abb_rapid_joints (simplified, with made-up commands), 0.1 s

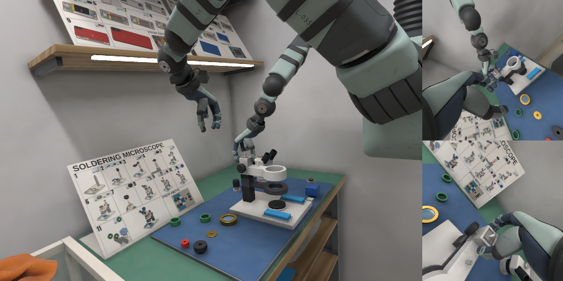R joints 132 -4 40 106 38 4 13, 507 -22 191, -7 -1 -100, 100 2 -7, 42, tips 13 12 104, 20 67 105, 6 67 105, -8 34 55. L joints 154 34 17 100 1 -56 -86, 471 194 344, 0 0 -100, -8 100 0, 42, tips 13 -12 104, 20 -67 105, 5 -67 105, -8 -34 55. Torso joints 780. Base. Camera 41 677 420, 65 -74 -18, -76 -65 -11
T_ROB_R: MoveAbsJ [132.4,-4.1,39.6,106.4,38.1,3.8,13.1], v10, fine, tool0;
T_ROB_R: g_MoveTo 42.5;
T_ROB_R: Set_thumb [12.8,11.7,104.4];
T_ROB_R: Set_index [19.9,66.6,105.3];
T_ROB_R: Set_middle [5.7,67.0,104.9];
T_ROB_R: Set_ring [-8.4,33.9,55.1];
T_ROB_L: MoveAbsJ [153.5,33.9,16.7,99.8,1.1,-55.6,-86.2], v10, fine, tool0;
T_ROB_L: g_MoveTo 42.4;
T_ROB_L: Set_thumb [12.7,-11.9,104.1];
T_ROB_L: Set_index [20.2,-67.2,105.4];
T_ROB_L: Set_middle [5.4,-66.6,105.4];
T_ROB_L: Set_ring [-8.4,-34.0,55.1];
Set_torso [779.7];
Set_base [0.0,0.0,0.0];

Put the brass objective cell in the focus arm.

T_ROB_R: MoveAbsJ [133.6,-3.8,40.0,106.5,38.3,2.6,12.9], v50, fine, tool0;
T_ROB_R: g_MoveTo 42.1;
T_ROB_R: Set_thumb [12.8,11.6,104.4];
T_ROB_R: Set_index [19.8,66.8,105.3];
T_ROB_R: Set_middle [5.7,66.9,104.9];
T_ROB_R: Set_ring [-8.4,33.8,54.9];
T_ROB_L: MoveAbsJ [153.3,33.9,17.2,100.3,1.4,-54.0,-84.9], v20, fine, tool0;
T_ROB_L: g_MoveTo 47.4;
T_ROB_L: Set_thumb [12.7,-7.9,104.1];
T_ROB_L: Set_index [20.2,-70.2,105.4];
T_ROB_L: Set_middle [5.4,-70.6,105.4];
T_ROB_L: Set_ring [-8.4,-33.6,54.3];
Set_base [0.1,0.0,0.0];
